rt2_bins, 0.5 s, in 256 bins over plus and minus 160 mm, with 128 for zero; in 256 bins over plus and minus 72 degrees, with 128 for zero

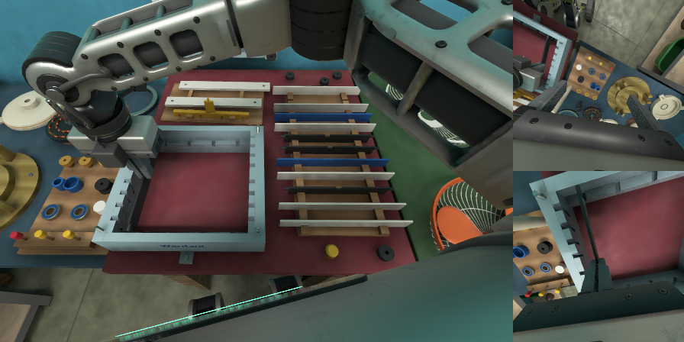R 382 136 77, 0 0 -100, -24 -97 0, 3. L 340 350 276, 0 0 -100, 0 100 0, 110. Base. Head -13 57. Camera 108 -16 440, 52 -12 -84, -23 -97 0

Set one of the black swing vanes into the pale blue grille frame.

0 129 127 111 128 127 128 254 128 128 128 128 128 128 0 128 128 128 128 128
